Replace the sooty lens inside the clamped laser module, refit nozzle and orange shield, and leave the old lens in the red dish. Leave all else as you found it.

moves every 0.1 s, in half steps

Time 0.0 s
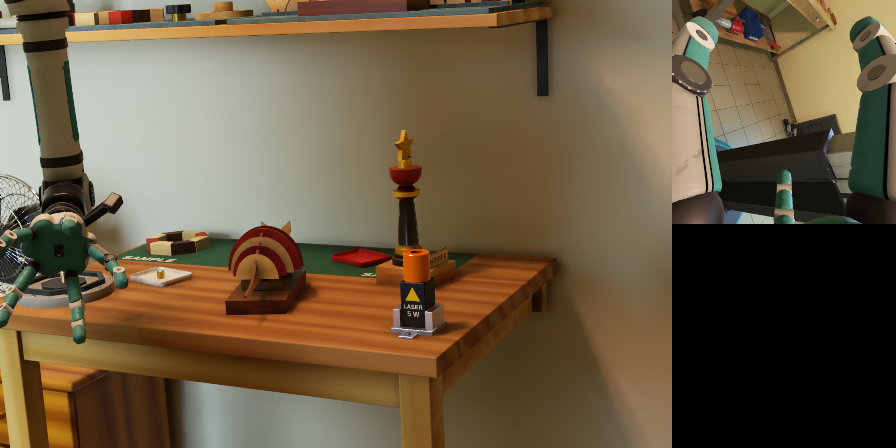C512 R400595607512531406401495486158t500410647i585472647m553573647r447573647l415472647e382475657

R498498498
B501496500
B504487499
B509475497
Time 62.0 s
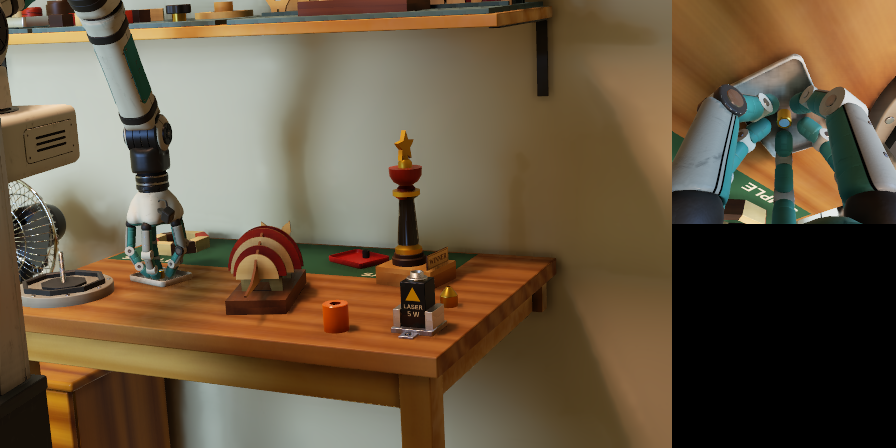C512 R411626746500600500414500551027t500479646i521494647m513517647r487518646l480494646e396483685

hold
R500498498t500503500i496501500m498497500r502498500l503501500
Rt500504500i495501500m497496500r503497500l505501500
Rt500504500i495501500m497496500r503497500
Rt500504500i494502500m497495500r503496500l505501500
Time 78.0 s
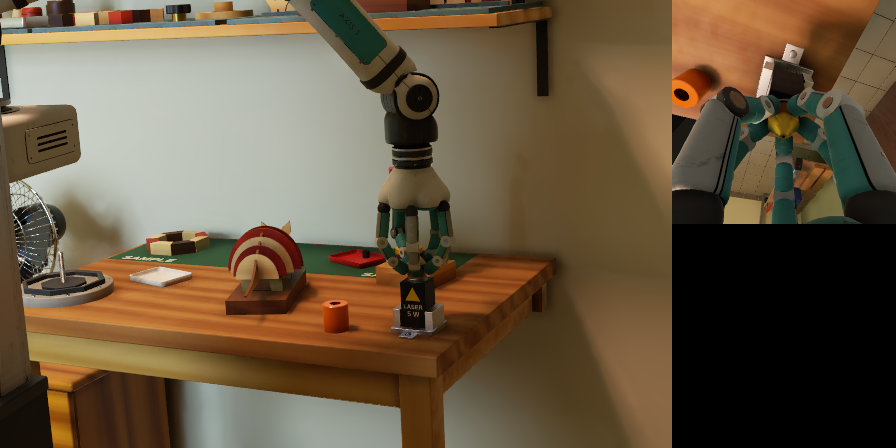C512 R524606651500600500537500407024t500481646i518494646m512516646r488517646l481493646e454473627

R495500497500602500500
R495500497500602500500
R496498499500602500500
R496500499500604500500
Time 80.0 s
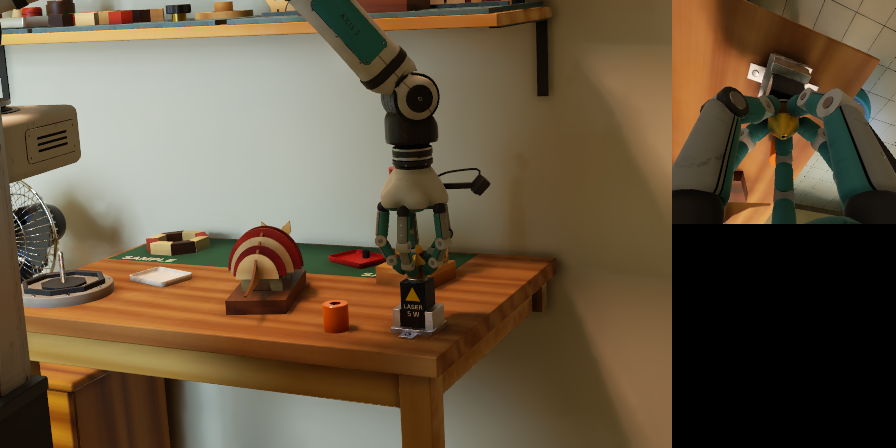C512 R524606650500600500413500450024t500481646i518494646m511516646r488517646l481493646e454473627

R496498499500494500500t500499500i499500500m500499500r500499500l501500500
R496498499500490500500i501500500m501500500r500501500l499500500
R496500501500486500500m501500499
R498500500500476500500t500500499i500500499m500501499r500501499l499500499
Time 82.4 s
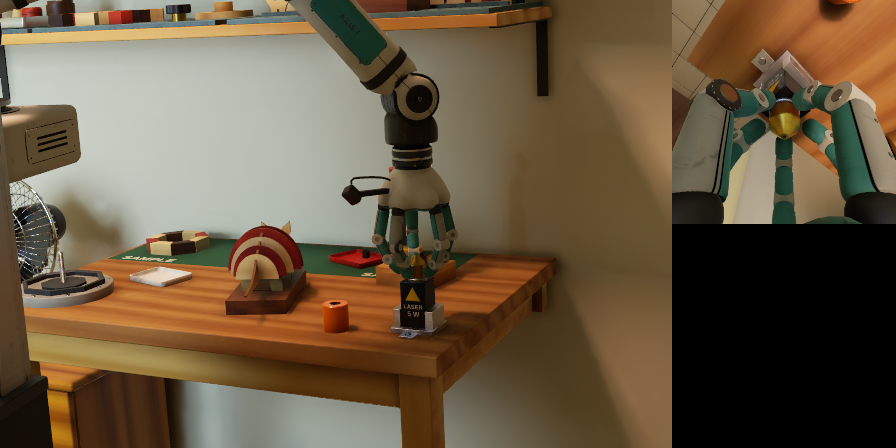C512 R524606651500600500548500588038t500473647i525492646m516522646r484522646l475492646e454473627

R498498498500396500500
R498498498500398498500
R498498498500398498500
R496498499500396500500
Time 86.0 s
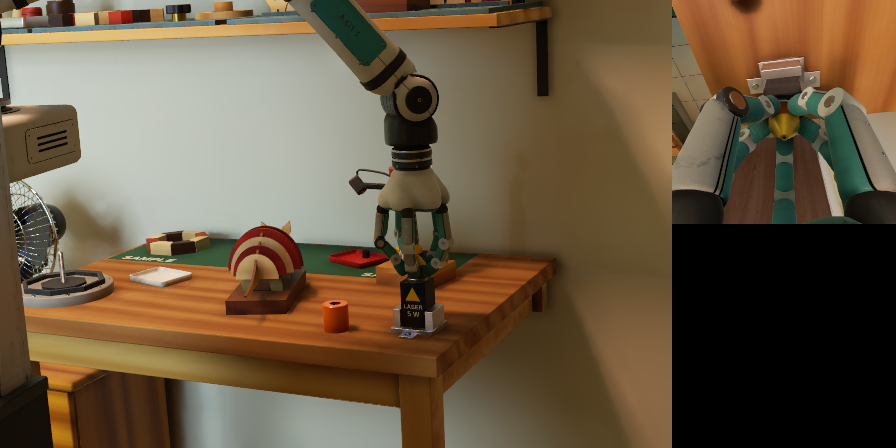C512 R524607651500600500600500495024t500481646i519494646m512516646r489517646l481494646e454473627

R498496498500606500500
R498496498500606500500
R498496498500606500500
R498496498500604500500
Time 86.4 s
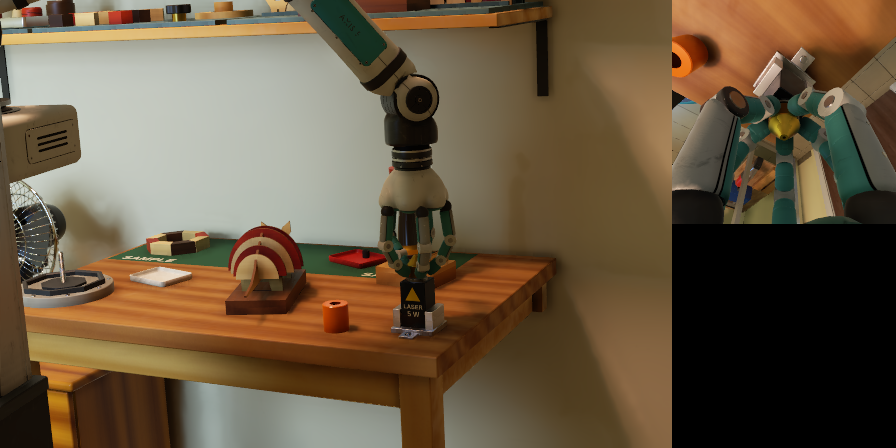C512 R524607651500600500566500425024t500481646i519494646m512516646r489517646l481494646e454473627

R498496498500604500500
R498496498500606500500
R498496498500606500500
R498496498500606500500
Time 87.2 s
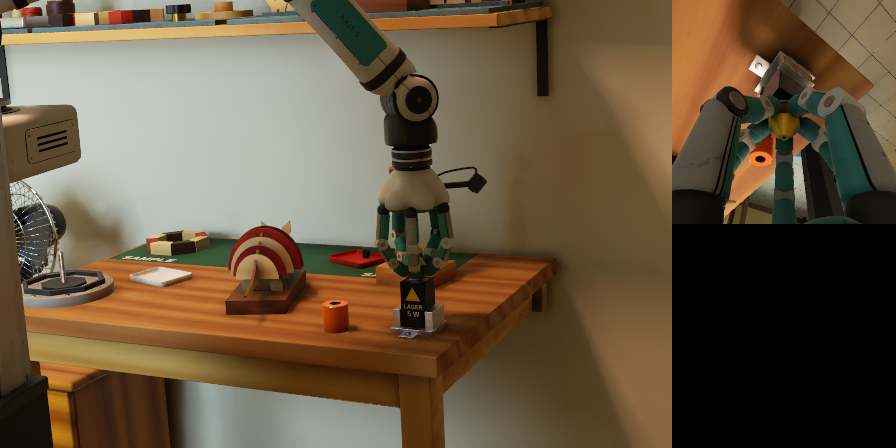C512 R524607651500600500430500429024t500481646i519494646m512516646r489516646l481494646e454473627

R498496498500562500500
hold
hold
hold
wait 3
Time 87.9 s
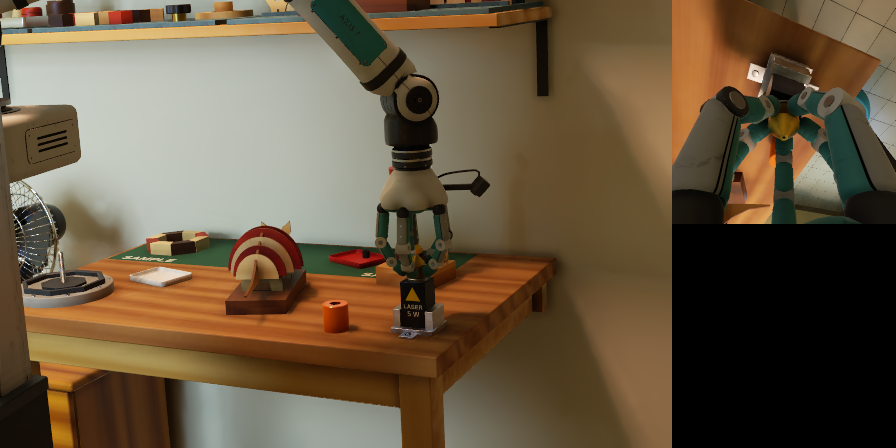C512 R524607651500600500413500450024t500481646i518494646m512516646r488516646l481494646e454473628

hold
R498494498500498500500t500506497i492502496m494494496r504492496l508503496
R498494498500494500500t500499500i499500500m500499500r500499500l501500500
R498496498500490500500i501500500m501500500r500501500l499500500
R496496499500486500500m501500500r500501500
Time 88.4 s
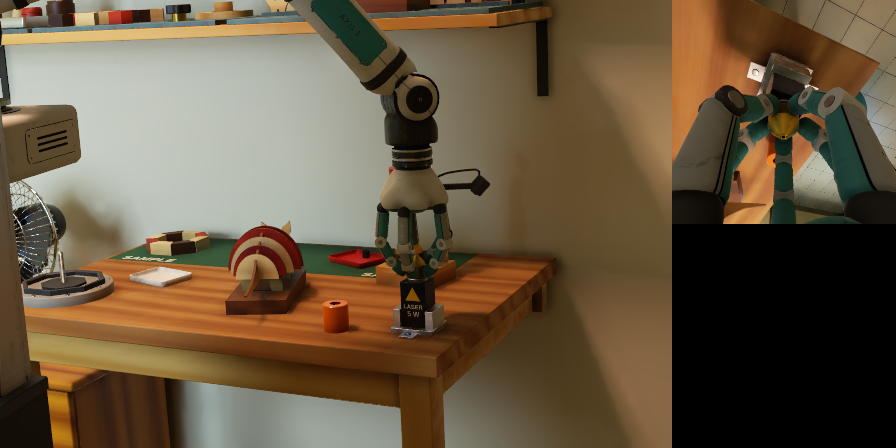C512 R524606650500600500416500446027t500479647i520493647m512517647r487517647l479493647e454473627

R498496498500476500500t500500499i501500499m501501499l500500499
R498496498500464500500t500499499i501499499r500501499l499500499
R498498498500446500500t500496499i504498499m503504499r498504499l496499499
R496498499502428500500t500496500m502503500r497504499l496499500
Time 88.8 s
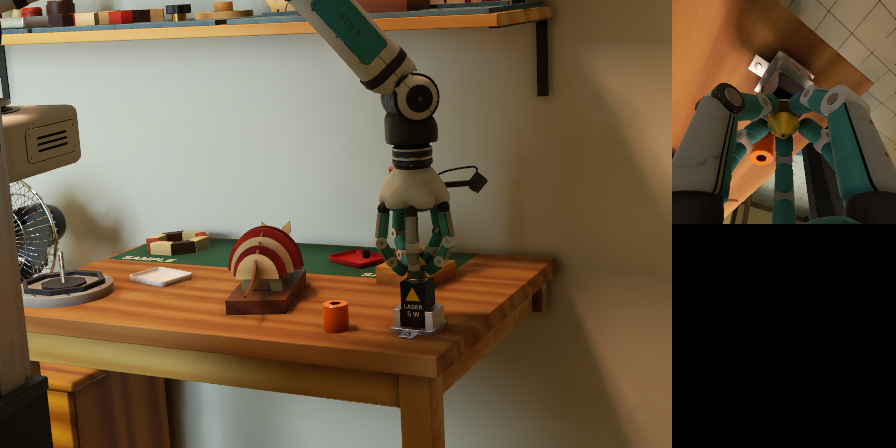C512 R524606650500600500434500425030t500477646i521493645m513518646r487519646l478493646e454473627

R496498499502412500500i503499500r498503500l497499500
R498498498500402500500i502500501m501501501
R498498498500396498500l500500501
R498498498500396500500i501500501l500500501
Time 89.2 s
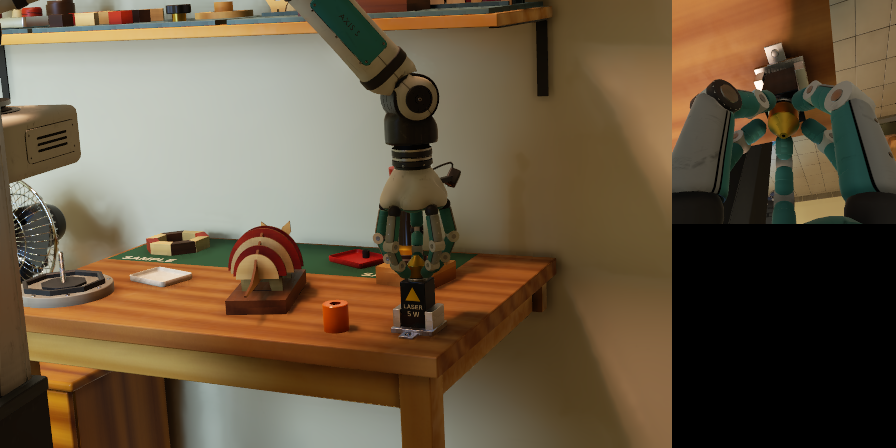C512 R524606650500600500499500400036t500474646i525492646m515521646r485522646l475492646e454473627

R498496498500396500500t500499500
R498498498500396500500
R498498498500396500500
R498498498500398500500
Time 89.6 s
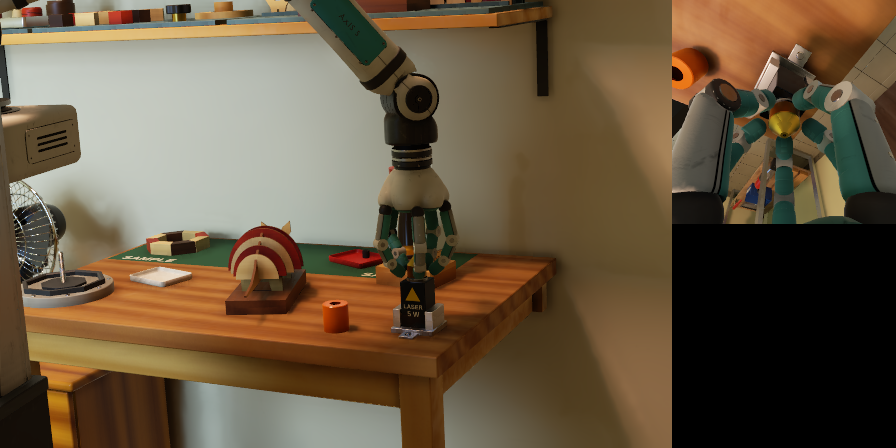C512 R524606650500600500570500429037t500474646i525492646m515521646r485522646l475492647e454473627

R498496498500398500500
R498496498500396500500
R498498500500396500500
R498498500500396500500
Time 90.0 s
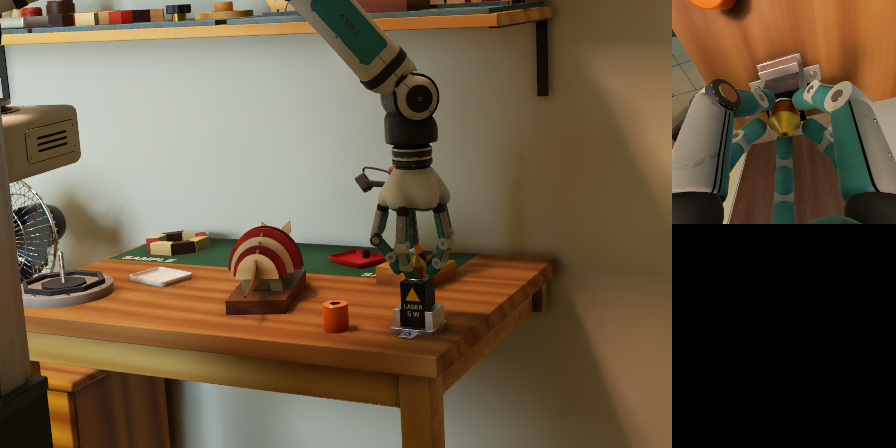C512 R524606650500600500600500499037t500473646i525492646m515521646r485522646l475492647e454473627

R498498498500396500500
R498496498500396500500
R498498498500396500500
R496498499500396500500
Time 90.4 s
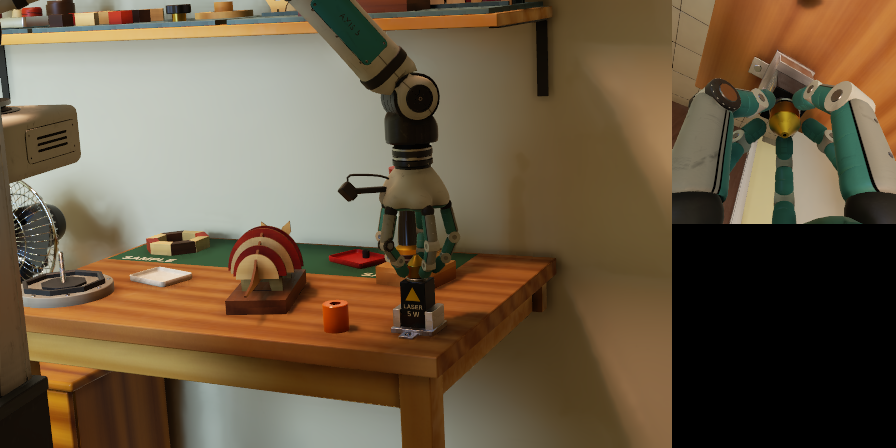C512 R524606650500600500571500570037t500473646i525492646m515521646r485522646l475492647e454473627

R496498499500398500500
R498496498500398500500
R498498498500396500500
R498498498502396500500
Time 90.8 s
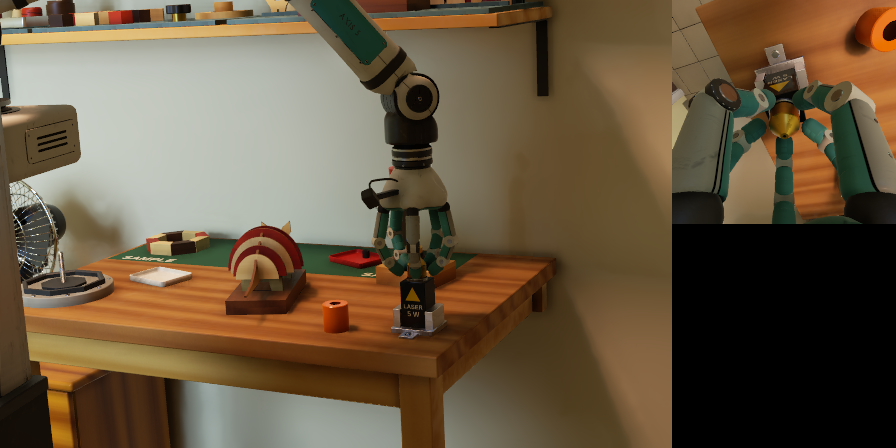C512 R524606650500600500511500599037t500473646i525492646m515521646r485522646l475492647e454473627

R498498498502396500500
R498496498500396498500
R498496500500396498500
R498498500500396500500
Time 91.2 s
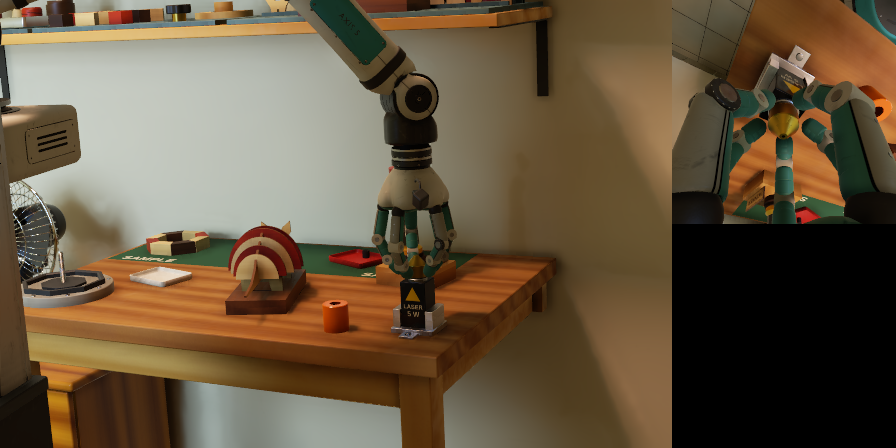C512 R524606650500600500430500571037t500473646i525492646m515521646r485522646l475492647e454473627

R498498498500396500500
R498498498500398500500
R498498498500398498500
R498498498500428498500
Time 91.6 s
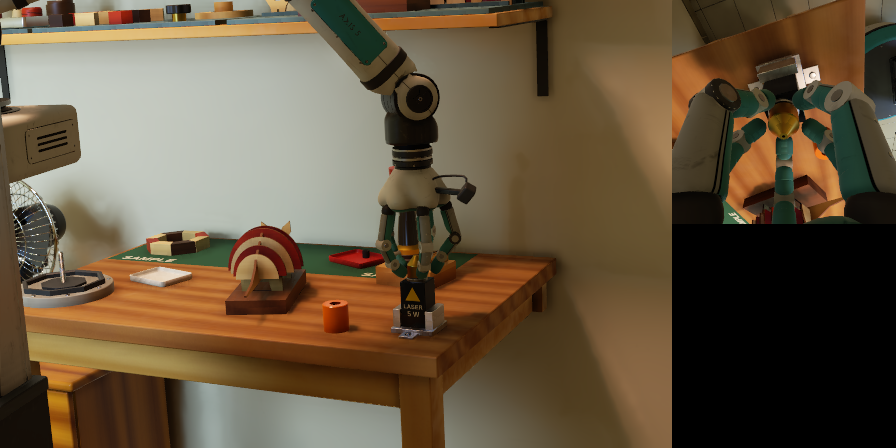C512 R524606650500600500400500502037t500473646i525492646m515521646r485522646l475492647e454473627

R498496498500470500500
hold
hold
hold
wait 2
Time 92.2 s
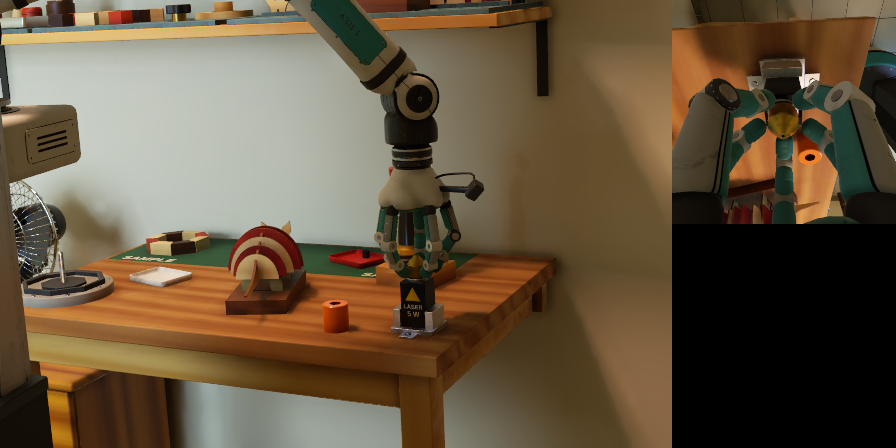C512 R524606650500600500401500488037t500473646i525492646m515521646r485522646l475492647e454473627

R496500499
hold
hold
hold
R498496500500502500500t500501500i498501500m499498500r501498500l503501500
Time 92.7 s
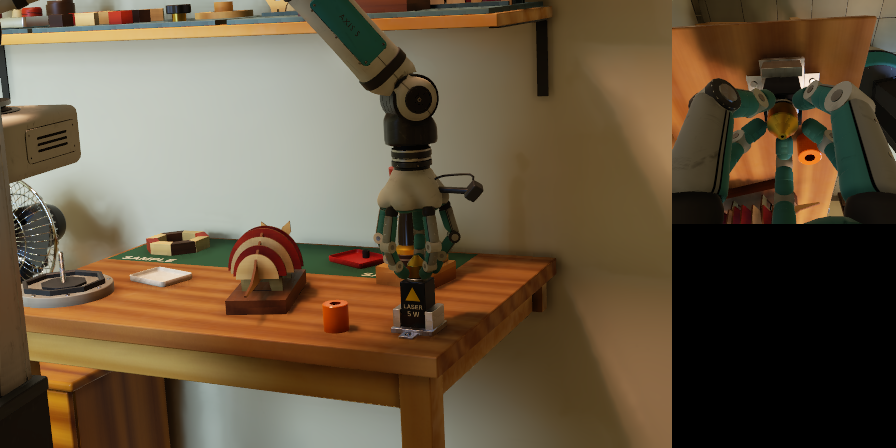C512 R524606650500600500401500489037t500473646i525492646m515521646r485522646l475492647e454473627

R498498498500506500500t500504500i496501500m497496500r502496500l505502500
R498498498500512500500i495501500l505502499
R498498498500518500500t500504500i495501500m497496500r503496500l506502499
R498498498502530500500t500504500i495502500m497496500r503496500l501500499
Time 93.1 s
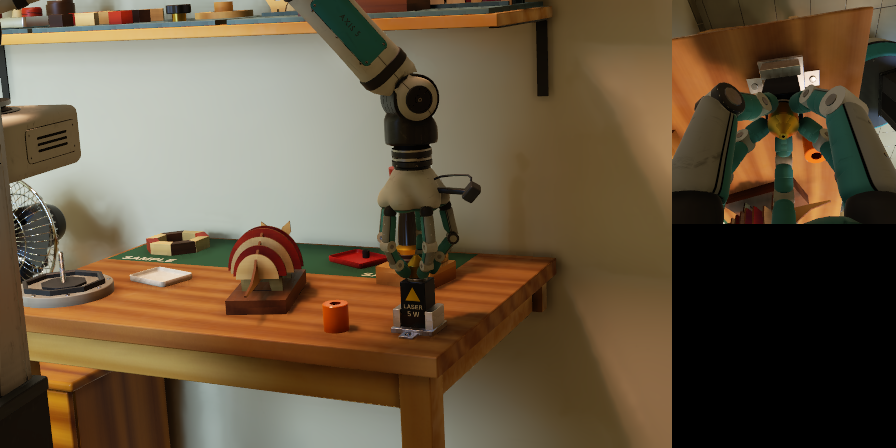C512 R524607651500600500400500500028t500478646i520493647m513517647r487518646l479494647e454473627

R498498498502548500500t500504500i495502500m497496500l500499500
R498498498500574500500t500499500i499501499m499499499r501499499l502500499
R498498498500594500500t500504498i493503496m495494496r504494496l510502496
R498498498500604500500t500508496i488504493m492490493r508489493l515505493
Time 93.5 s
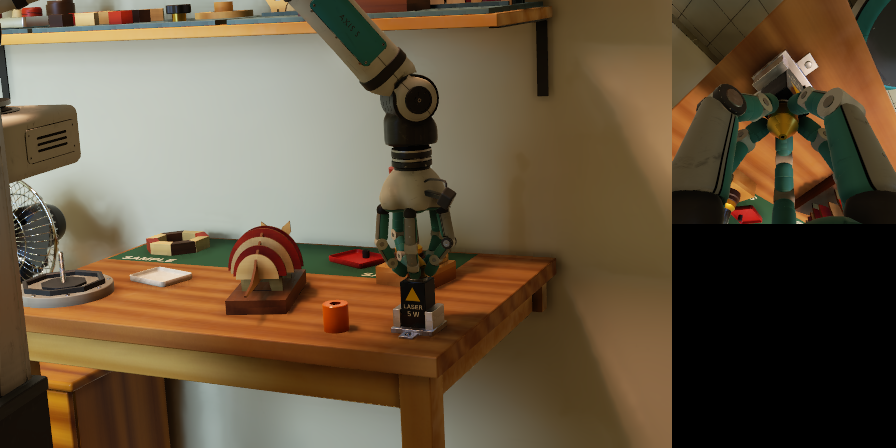C512 R524607650500600500417500556025t500479646i519493647m512516647r488517646l480494647e454473627

R498498498500606500500t500512494i484506491m490486491r510486491l518506491
R498498498500606500500m490486491
R498496498500606500500t500510495r509486491l517505491
R498496498500606500500
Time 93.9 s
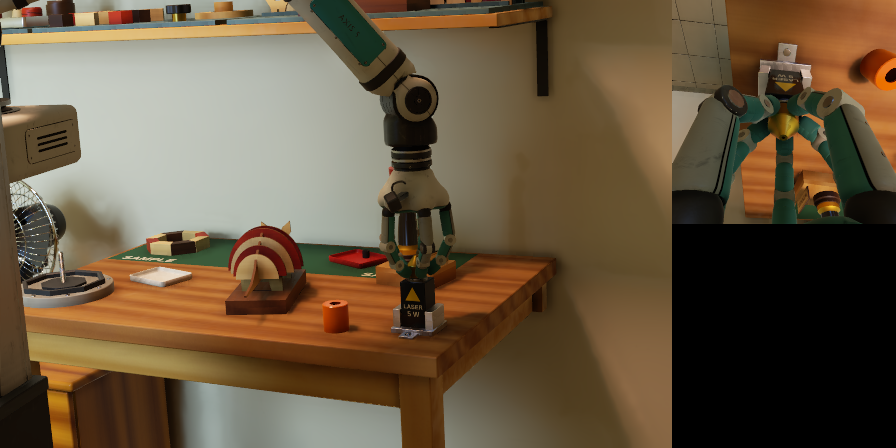C512 R524607651500600500483500598024t500480646i518494646m512515646r489517646l480495646e454473627

R498496498500604500500m489487491
R498496498500604500500
R498496498500606500500
R497496496500606500500
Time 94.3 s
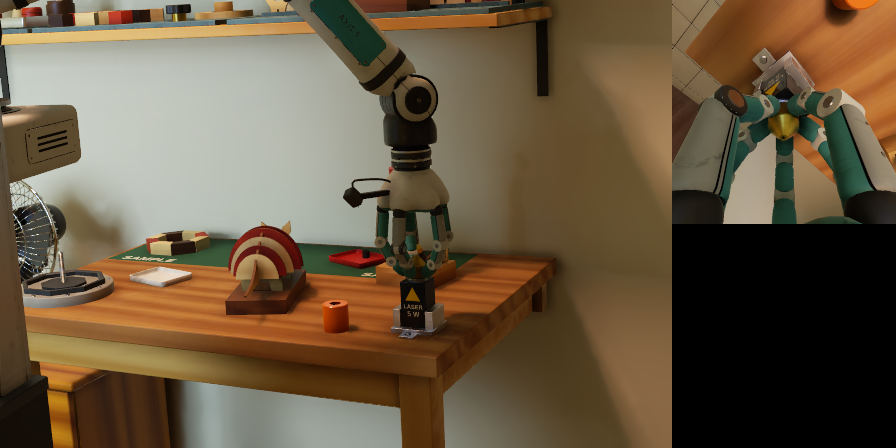C512 R524607651500600500550500587024t500480646i518494646m512516646r489517646l481495646e454473627

R497496496500606500500
R497496496500606500500
R497496496500606500500
R497496496502606500500
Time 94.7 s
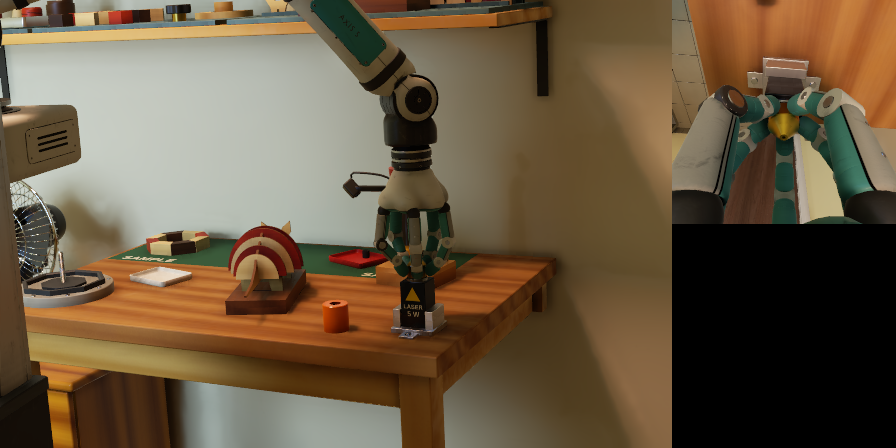C512 R524607651500600500599500515024t500480646i518494646m512516646r489517646l481495646e454473628

R497496496502606500500t500509495r508485491l516505491
R497496496500606500500
R497496496500606500500
R497496496500606500500
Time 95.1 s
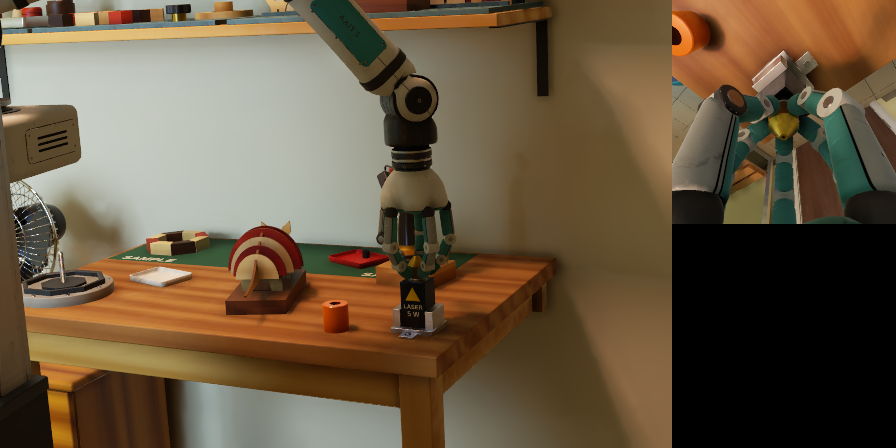C512 R524607651500600500585500448024t500480646i518493646m512515646r489516646l481494646e454473627

R497496496500606500500
R496496499500606500500
R496496499502606500500
R495496497502606500500
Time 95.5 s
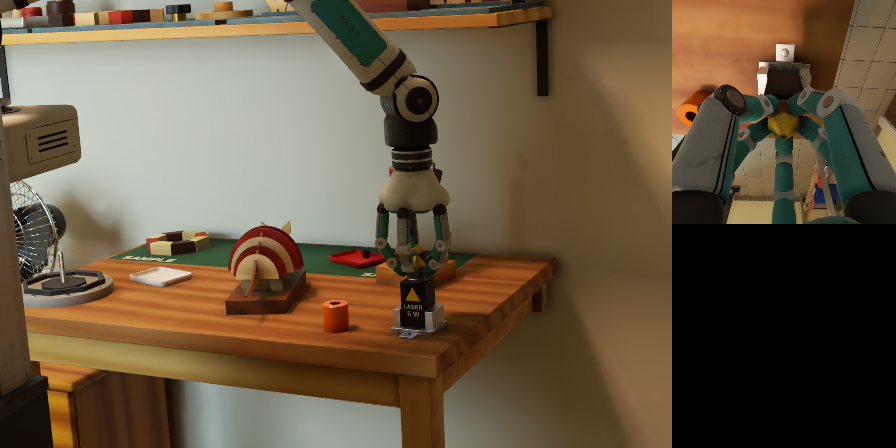C512 R524607650500600500512500401024t500480646i518493646m512515646r489516646l481494646e454473627

R498496498500606500500
R498498498500604500500
R496496499500604500500m488488491r508486492l516506491
R498496498500606500500
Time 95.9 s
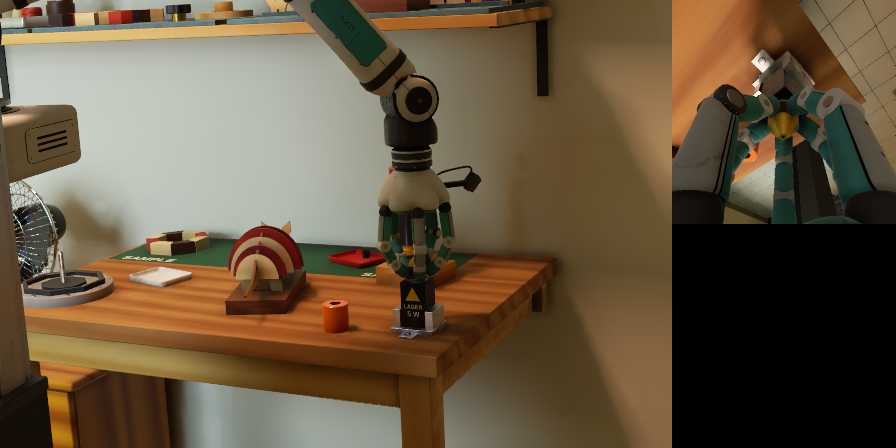C512 R524607650500600500446500416024t500479646i518493646m512515646r488516646l481494646e454473627

R498498498500600500500
R498496498500562500500
hold
hold
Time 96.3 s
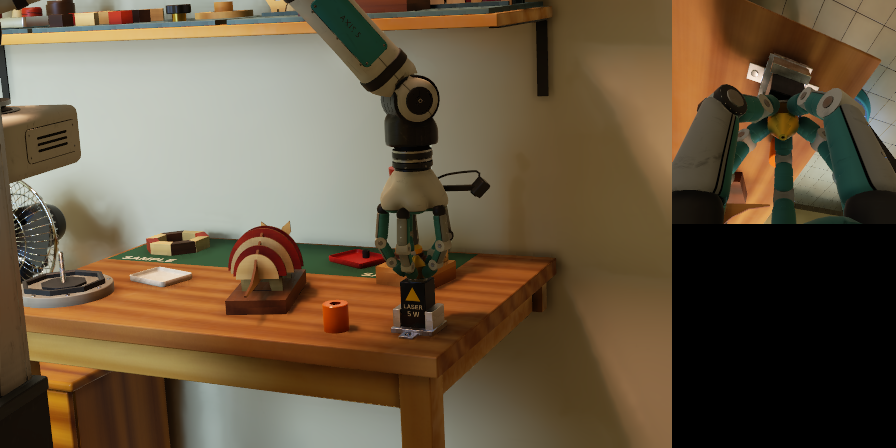C512 R524607650500600500413500450024t500480646i518493646m511515646r488516646l480494646e454473627

hold
R498496498500498500500t500505498i492503496m494494496r504493496l508503496
R498496498500494500500t500501500i499500500m500499500r501500500l501500500
R498496498500490498500t500499500i501500500m500501500r500501500l499500500
R496496499500486498500m501501500
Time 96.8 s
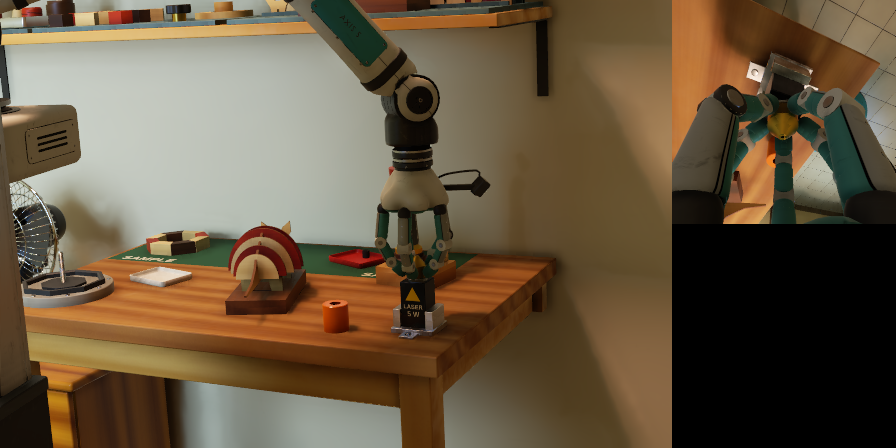C512 R524607650500600500415500447026t500479646i519493647m512516647r487517647l479493647e454473627

R496498499500476500500t500499499i501500499r500500499l500500499
R498498498500464500500t500499499i501499499m501501499r499501499l499500499
R498498498500446500500t500497500i503498500m502502500r497503500l497499500
R498496500500428500500t500497500i503498500r498503500l496499500
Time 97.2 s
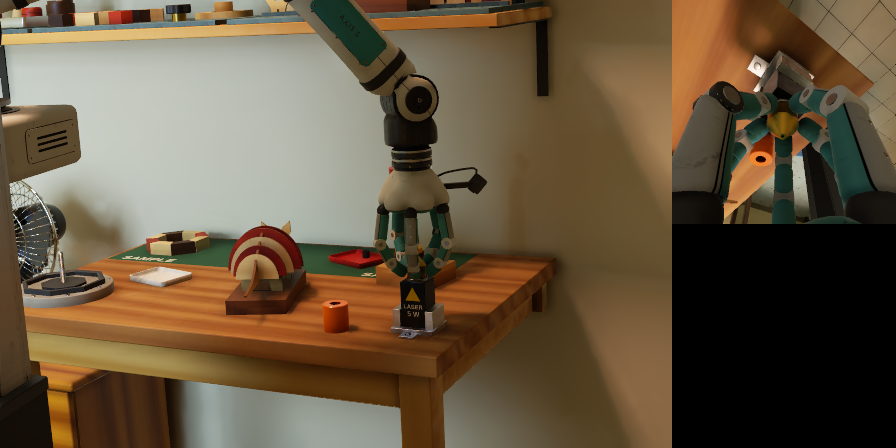C512 R524607650500600500434500425030t500476646i521493646m513518646r486518646l478493646e454473627

R498496500500412500500i503499500m502502500
R498498498500400500500t500499500i503500500m502503500r499502500
R498498498500396500500
R498498498500396500500
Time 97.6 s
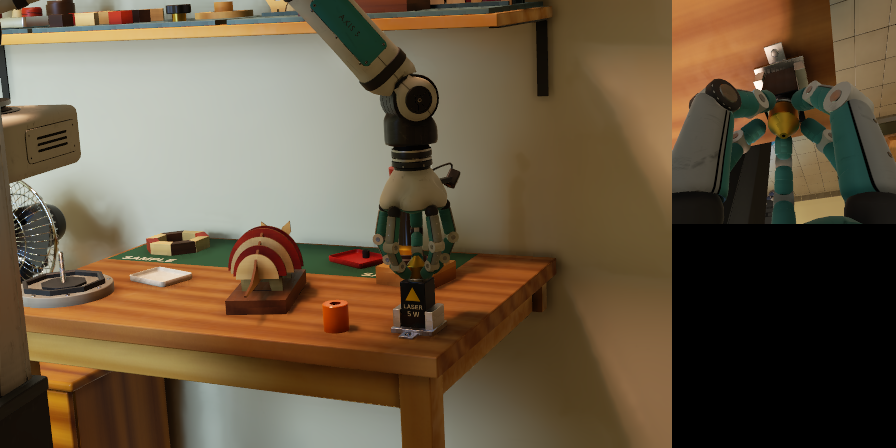C512 R524607650500600500499500400036t500474646i525492646m515521646r485521646l474492647e454473628

R498498498500396500500
R498498498500396500500
R498498498500398500500t500499501
R498498498500398500500
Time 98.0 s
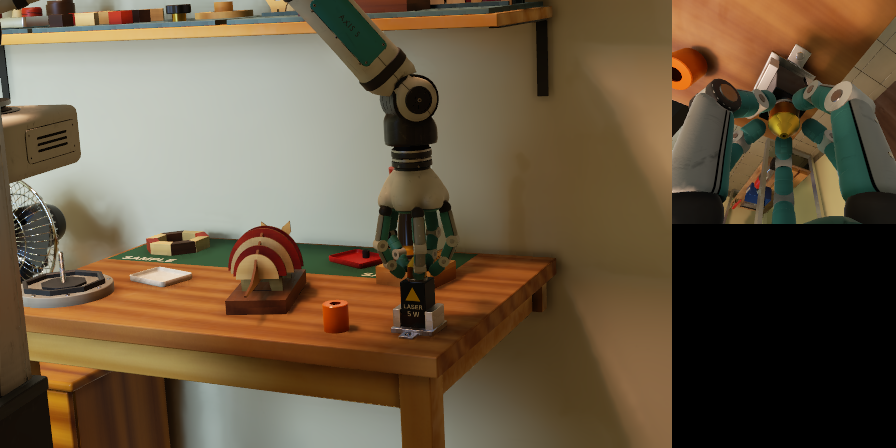C512 R524607650500600500570500429037t500474646i525492646m515521647r484521646l474492647e454473628

R498496498500424500500
R498496498500466500500
R498498498500492500500
hold
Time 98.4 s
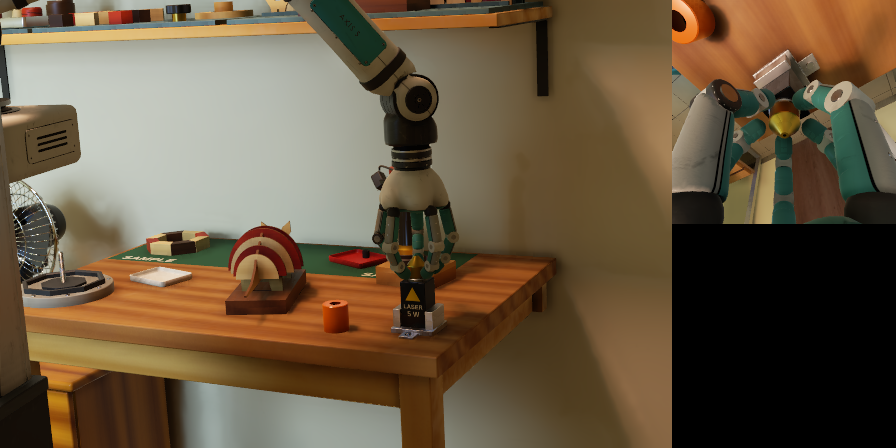C512 R524607650500600500590500457037t500473647i525492646m515521647r484521646l474492647e454473627

Rt500501500
Rt500504500i497501500m498497500r502498500l504501500
Rt500506500i496501500m497496500r503497500l505501500
Rt500506500i496501500m497496500
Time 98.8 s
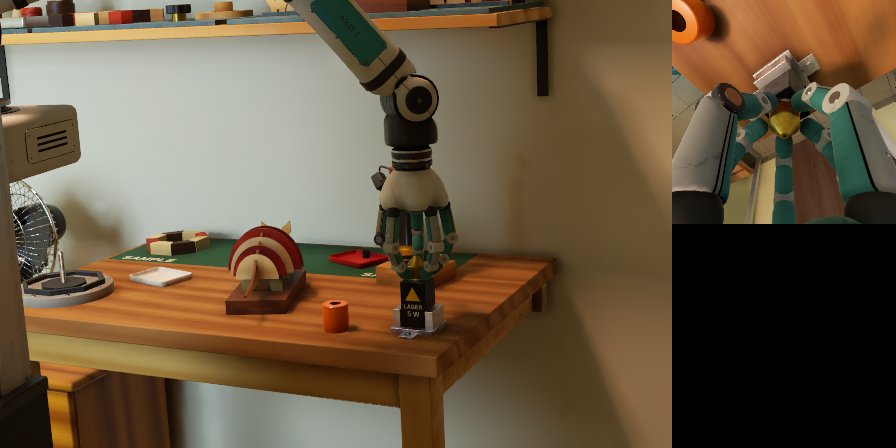C512 R524607650500600500590500457032t500477647i523492647m514520647r486520646l477493647e454473627

Rt500506500i495502500m497496500r502497500l505501500
Rt500501499i495502500m497496500r502496500l505502500
Rt500500499i499500500m500499500r502497500l505502500
R498498498i500500499m500500499r503496500l501500499
Rt500506498i494502497m496494497r502497498l505502497
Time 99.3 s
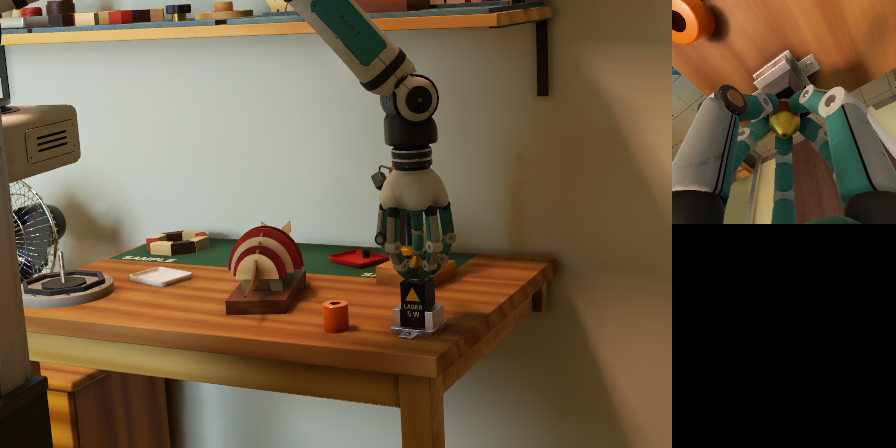C512 R524607650500600500590500457027t500478647i521493647m513518647r488516647l481493647e454473627

Rt500510496i487504494m492489494r505493495l511504494
Rt500511495i486505493m491488493r506492494l512504493
R498496498502516500500l512504494
R498496498502544500500t500509496i488504494
R498496498500568500500l512503494
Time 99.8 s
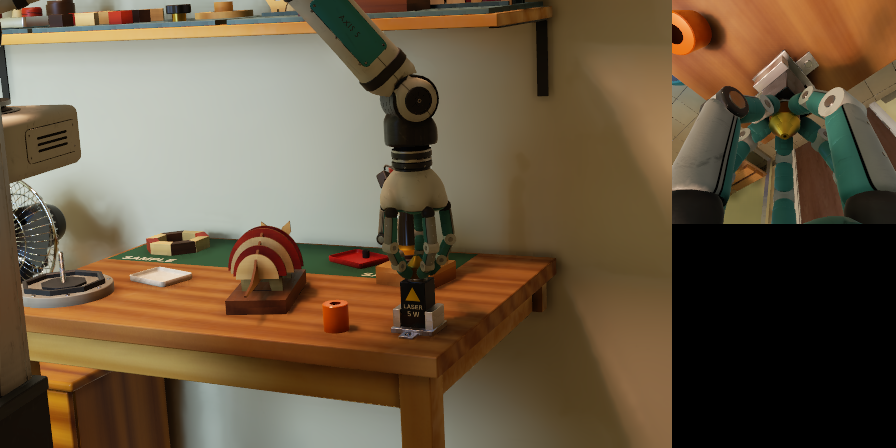C512 R524607650500600500586500448024t500480647i520494646m512517647r488516646l482494646e454473627

R498498498500584500500
R498498498500590500500t500510495i487504493m492488493r507491494l513503493
R498498498500592500500t500511494i485505492m491487492r508489493l514504492
R498498498500594500500t500512494i484505491m490485491r508488492l516505491
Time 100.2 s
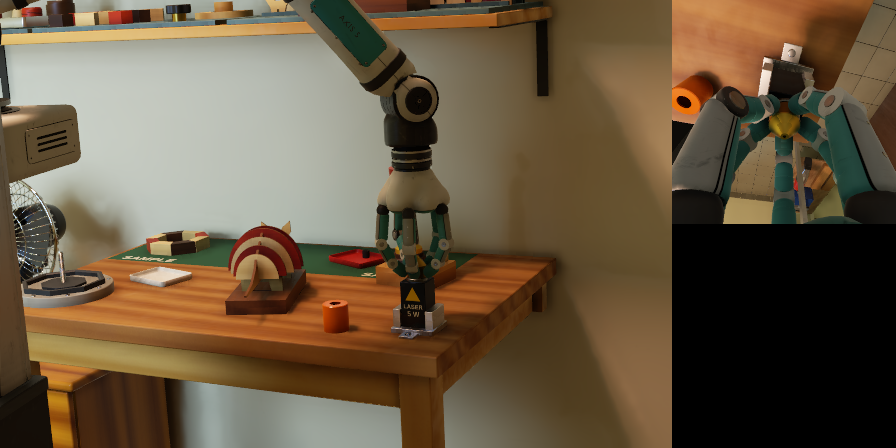C512 R524607650500600500531500405024t500480647i520494646m512516647r489516646l482494646e454473627

R498498498500594500500t500513494i483506491r509488492l517505491
R498498498500592500500
R498496498500592500500
R498498498500586500500
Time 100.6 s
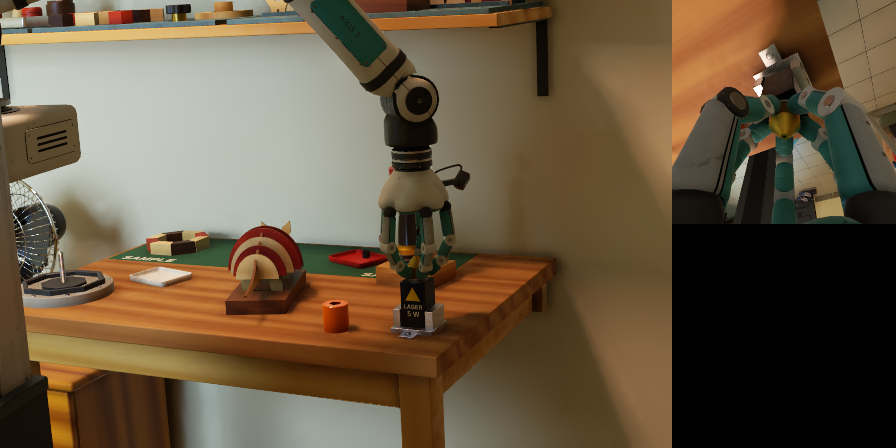C512 R524607651500600500470500405024t500480647i519493646m512516647r489516646l482494646e454473627

R499498496500576500500
R499498496500562500500i484508491m487486490r506486492l517501491
R497498496500548500500
R497496496500540500500i486512491m485488490l518498491
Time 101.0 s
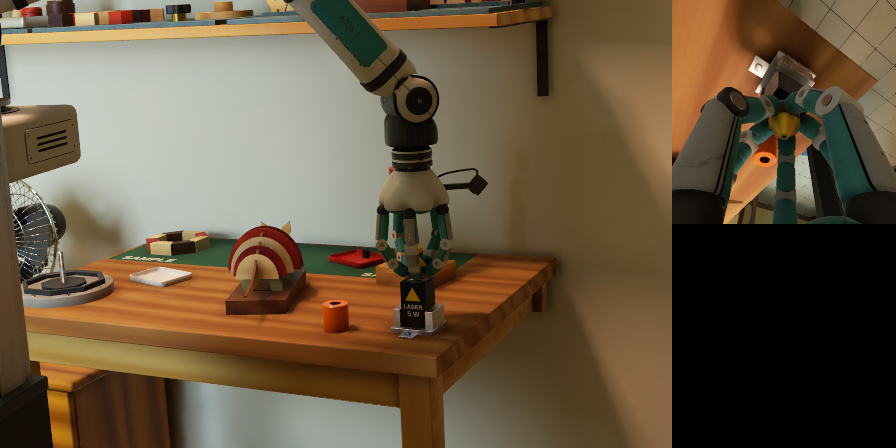C512 R524607651500600500424500435024t500480647i518490646m514514647r491517646l481497646e454473627

R497496496500536500500r504484492l519497491
R497498496500524500500i487514491m484490491r503484492l519495491
R498496498500512500500i488515491m483491491r502483492l520493490
hold
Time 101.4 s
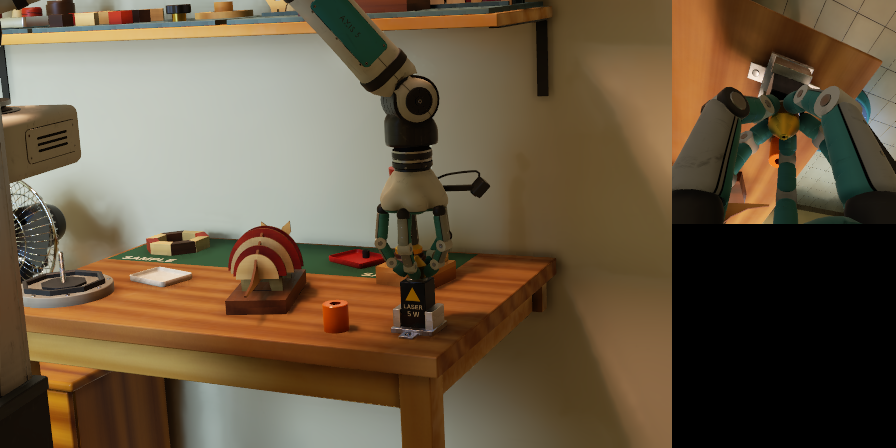C512 R524607651500600500414500449024t500480647i517490646m515513646r492518646l481498646e454473627

Ri489517491m481492491r501482492l521492490
Rt500512494i488515492m483491491r502483492l520495491
Rt500506497i495508497m493495496r502492497l509499496
Rt500499500i500499500m500499500r501500500l500501500
Rm500501500r500501500l499500500
R497498496i501500500m500501500r499500500
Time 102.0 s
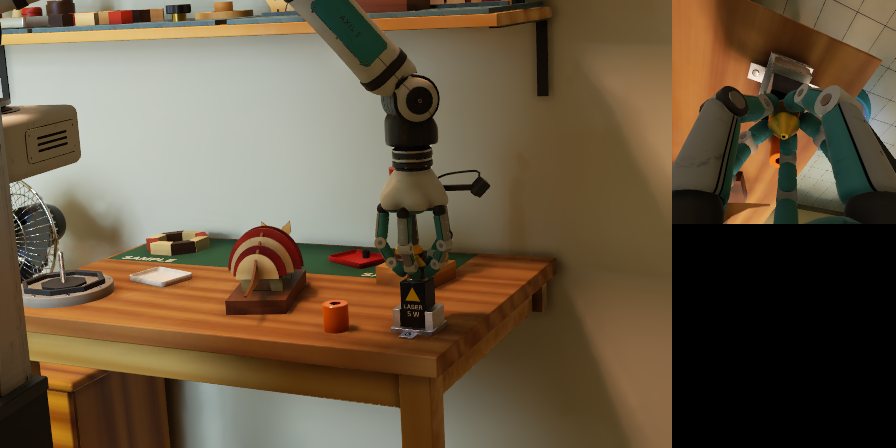C512 R524607651500600500413500450027t500479647i518489647m516513647r492520646l479497647e454473627

Rt500500499m500501499r499500499l500499499
Rt500499499i502500499m500502499r498501499l500499499
Rt500495499i505499499m502505500r496504499l496497499
Rt500491499i509500500m503509500r492506500l492494499
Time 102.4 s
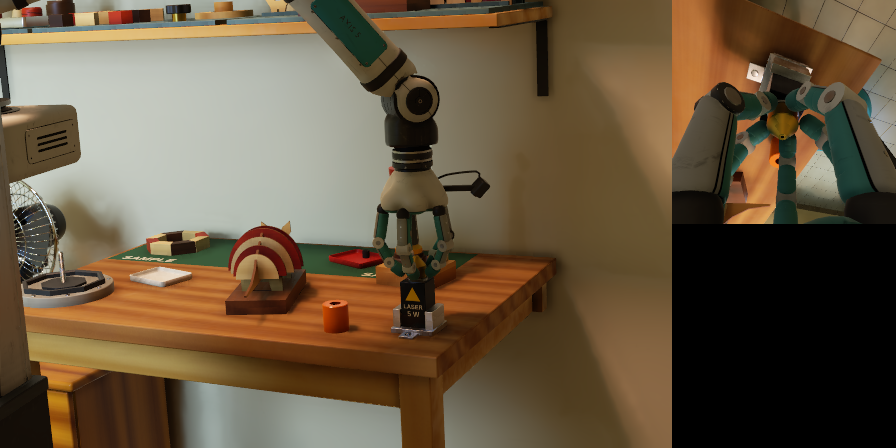C512 R524607650500600500413500450030t500477647i520489646m516516646r490521645l477496646e454473627

Rt500489500i512500501m504511501r491508501l489493500
Rt500489500i513499500m505511500r490509501l489494500
Ri509499500m504508500r494506501l493497501
Rm502505500r497502500
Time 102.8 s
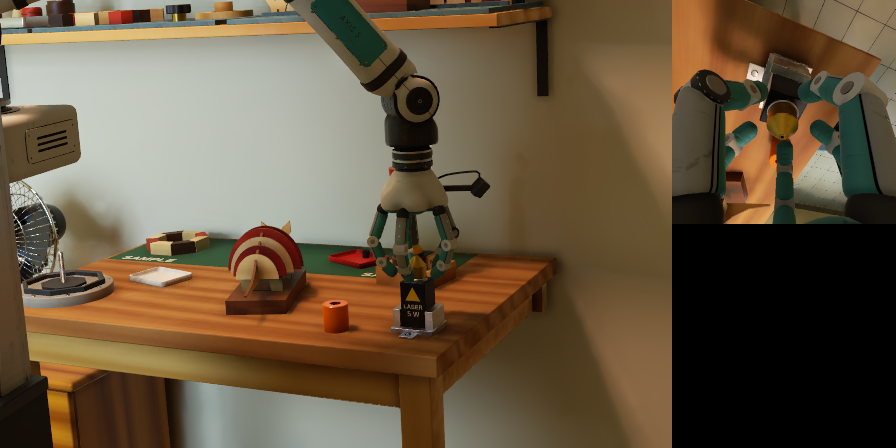C512 R524607650500600500413500451055t500464646i533488646m521527646r479530646l466489646e454473627

Rt500499500r499500500
hold
R498484500
R498462500
R486436498500494498500
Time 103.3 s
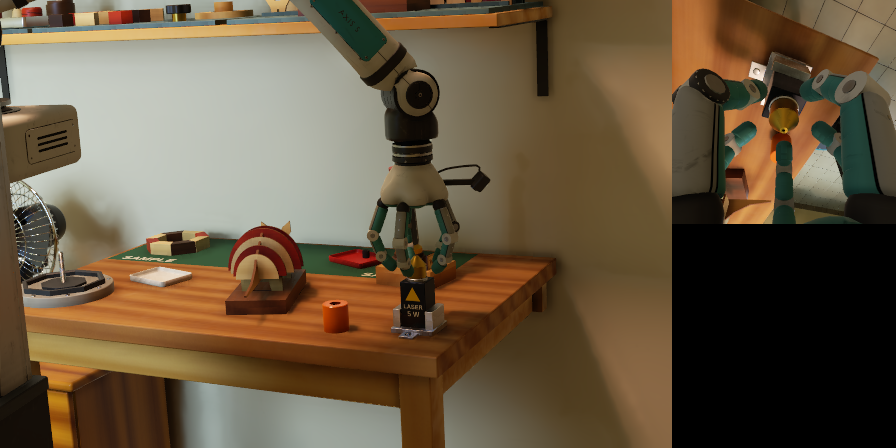C512 R524603651500600500413500450058t500463646i535488646m522529647r479530646l465489647e453471627

R465416497500486500500
R441422501500476500500
R420448504500468500500
R410496510498466500500
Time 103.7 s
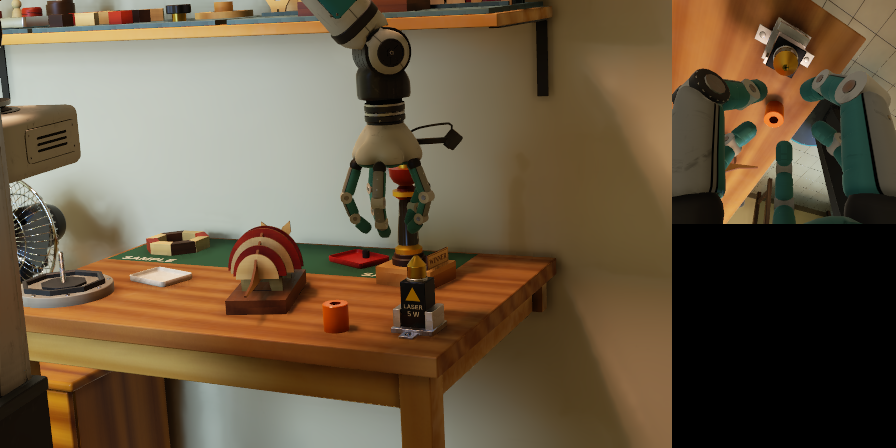C512 R515589651501600500421501439058t500463646i535488646m522529647r479530646l465489647e443455626

R415542515498468500500
R425574514500472502500
R433586512500476502500
R451580510500482500500
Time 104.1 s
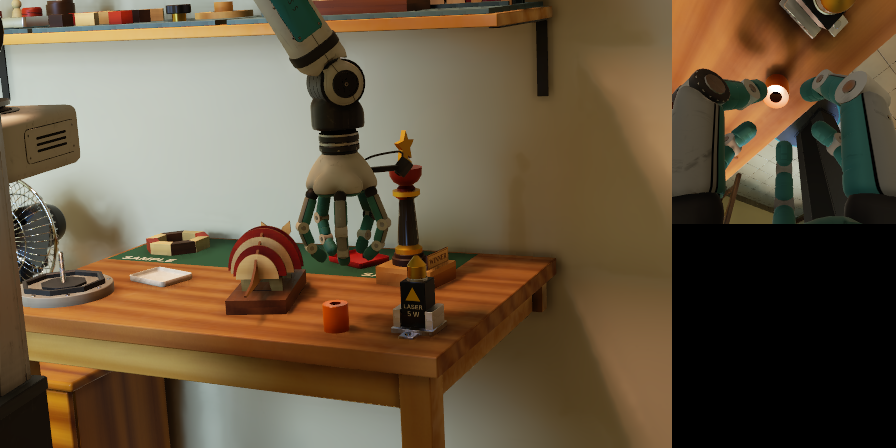C512 R496602654500600500438500421058t500463646i535488646m522530647r479530646l465489647e442456631

R469566507500490500500
R484542500502496500500
R492516499502498500500
hold
